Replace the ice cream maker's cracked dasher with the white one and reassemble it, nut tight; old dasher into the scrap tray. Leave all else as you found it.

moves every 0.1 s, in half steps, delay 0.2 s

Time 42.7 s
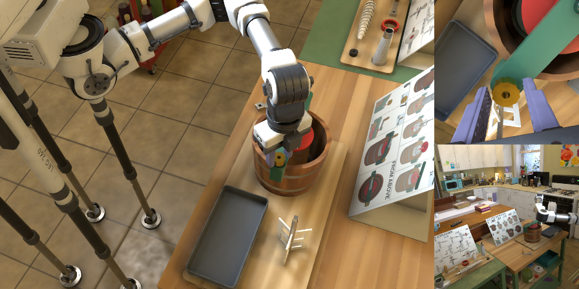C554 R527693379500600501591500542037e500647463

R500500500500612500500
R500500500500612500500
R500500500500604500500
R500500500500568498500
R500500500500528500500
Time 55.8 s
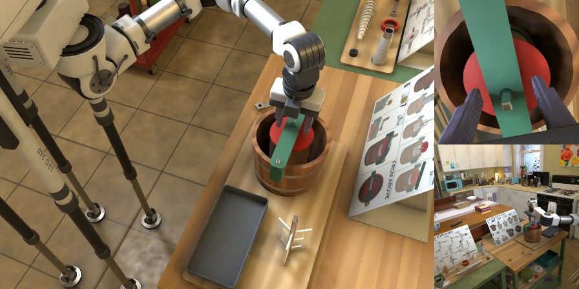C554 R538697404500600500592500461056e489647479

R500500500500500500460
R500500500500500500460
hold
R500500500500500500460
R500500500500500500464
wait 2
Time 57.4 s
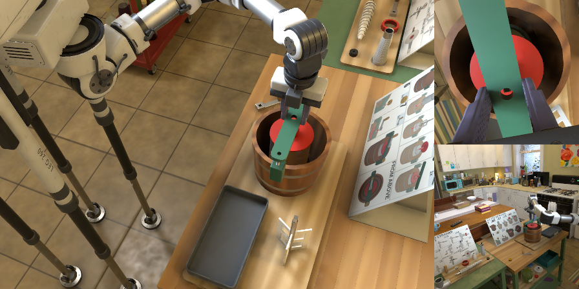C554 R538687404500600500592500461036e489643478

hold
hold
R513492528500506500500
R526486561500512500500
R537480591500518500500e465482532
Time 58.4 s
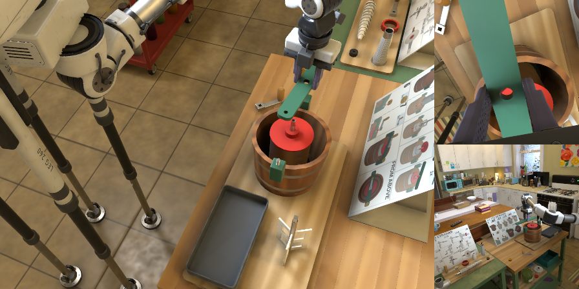C554 R547681427499600500584500446036e481639485

R544532606502522498500
R541546601502524500500
R537566589500524500500
R531582576500524500500
R524600557500522498500
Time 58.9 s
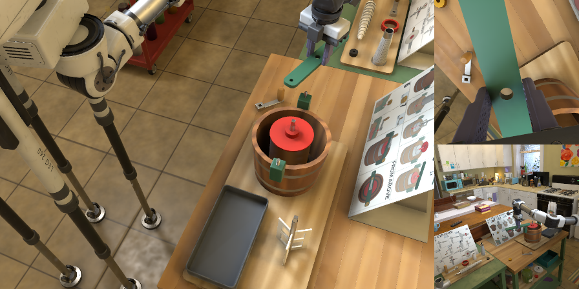C554 R558689454499600500571500430036e478645490

R516610538502522498500
R509616519502524500500
R503618508502524500500
R502620502500524500500
R500618500500522500500
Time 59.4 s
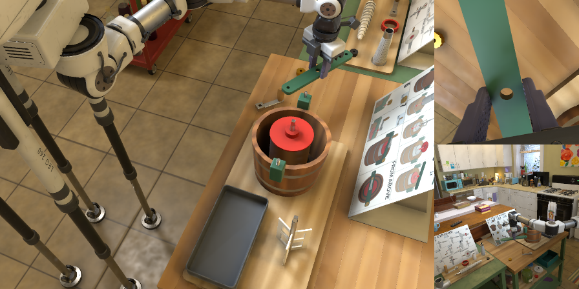C554 R563715465499600500556501417036e477657492

R500608498500520500500
R500594498500518498500
R500570498500512498500
R498546500
R498520500
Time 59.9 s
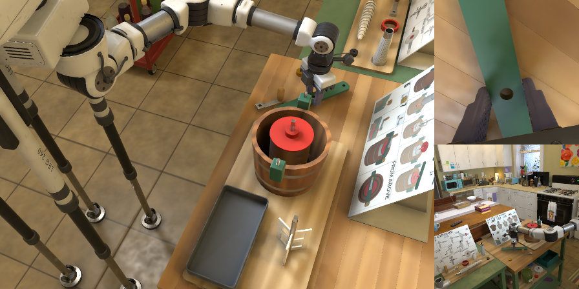C554 R563742465500600500540500408036e478671491

hold
R500502500
hold
hold
R500504500500500500522
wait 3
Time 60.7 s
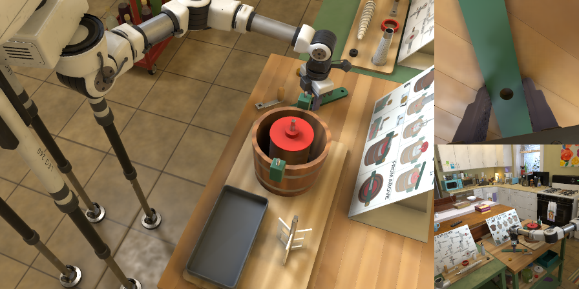C554 R563746465500600500539500408036e478674491

hold
hold
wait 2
R500470500500498500500
R500436500500494500500
R499402496500486500500e495456509
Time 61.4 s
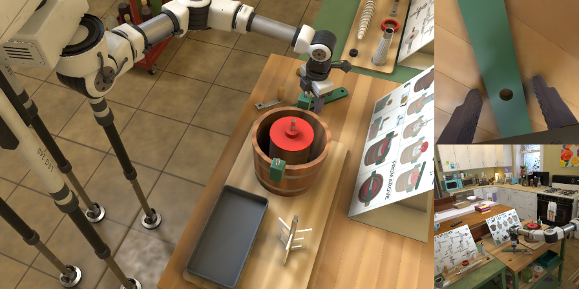C554 R563746465500600500539500408058e478674490

R496390490500478500500e499452506
R493382483498474500500
R490384477498474500500
R487386468500476502500
R483392458500476502500
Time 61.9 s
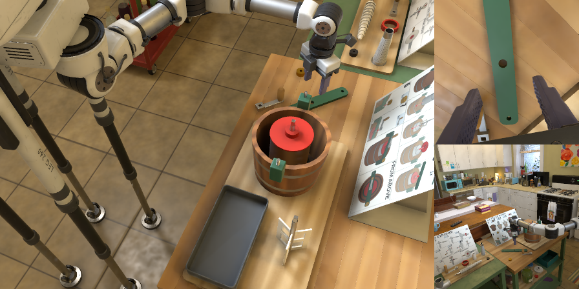C554 R562721463501600500553500415058e477664492

R478400443500476502500
R472410432498474500500
R468422418498474500500
R463434411500476500500
R459452401500476502500
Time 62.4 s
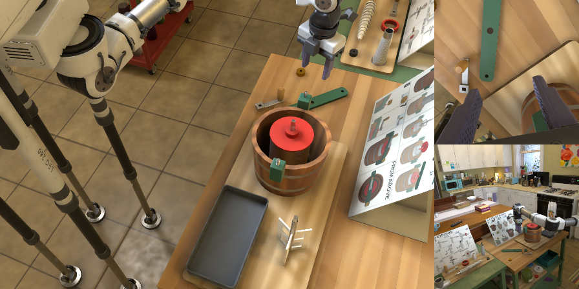C554 R557696450500600500571500429058e477650491

R456464396500474502500
R456474392498474500500
R456478392498476500500e526484471
R456486392498476500500
R456496396498476502500
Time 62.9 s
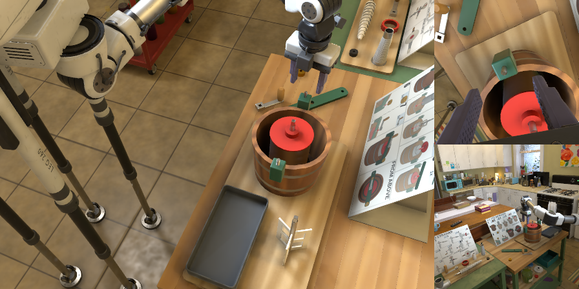C554 R546685425500600500584500446058e481641486

R466512418500480500500
R477524445500484500500
R489520473
hold
hold
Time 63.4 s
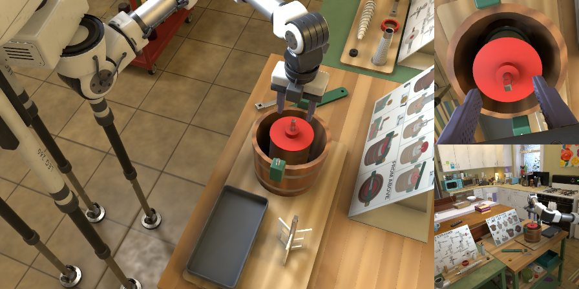C554 R538687404500600500592500461058e487639478

hold
R500520500
R500542500
R500554500500498502500
R502550500
R500542500
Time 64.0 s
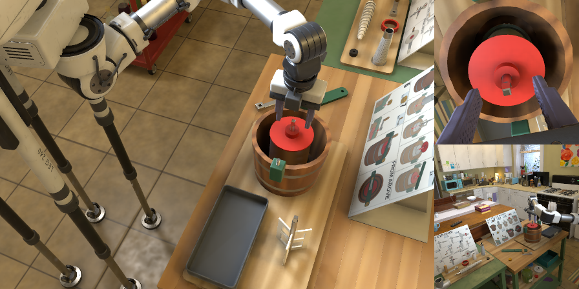C554 R538692404500600500592500462058e488641478

R500534500
R500520500
hold
hold
R500500500500500500460
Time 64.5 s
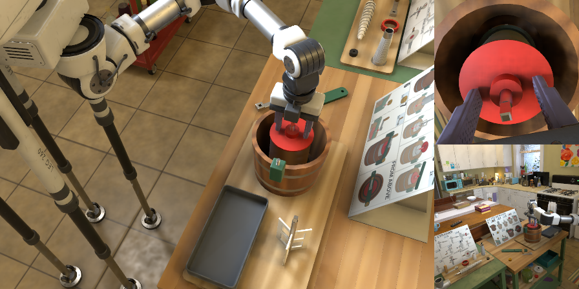C554 R538701404499600500593501462058e489646479

R500500500500500500460
R500500500500500500460
hold
hold
R500500500500500500460
R500500500500500500466
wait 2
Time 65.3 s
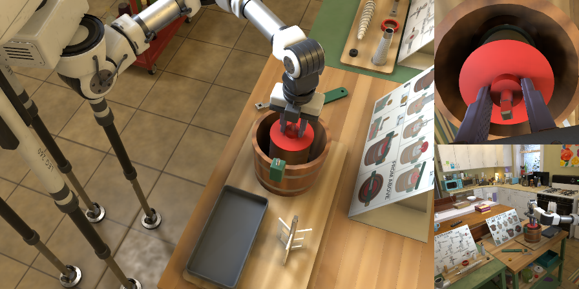C554 R538701404499600500593501462033e489646479

hold
R500480500
R500458500
R500432500
R500422500
R500428500
